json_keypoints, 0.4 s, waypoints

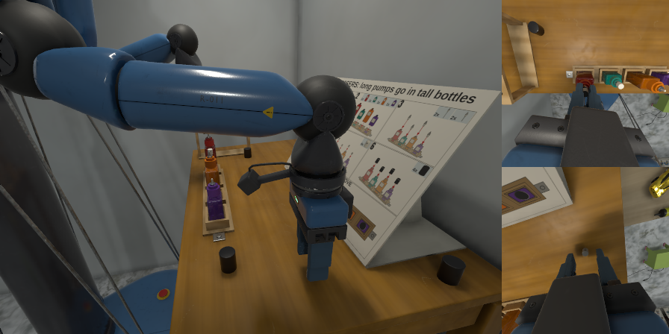R 468 -303 38, 0 0 -100, -10 -100 0, 41. L 333 117 153, 15 -3 -99, -17 -99 0, 12. Base. Camera 341 -562 315, 14 91 -40, 98 -18 -5
{"right": {"points": [467.1, -303.4, 158.2, 470.5, -272.9, 38.2, 464.6, -333.6, 38.1]}, "left": {"points": [314.2, 120.2, 271.2, 330.0, 100.9, 152.8, 335.5, 132.2, 152.7]}, "base": [0.0, 0.0, 0.000]}

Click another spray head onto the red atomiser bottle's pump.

{"right": {"points": [467.1, -303.3, 158.1, 470.6, -272.8, 38.2, 464.7, -333.5, 38.1]}, "left": {"points": [312.9, 118.7, 266.9, 330.6, 105.9, 148.5, 334.0, 125.6, 148.5]}, "base": [0.1, -0.2, 0.000]}
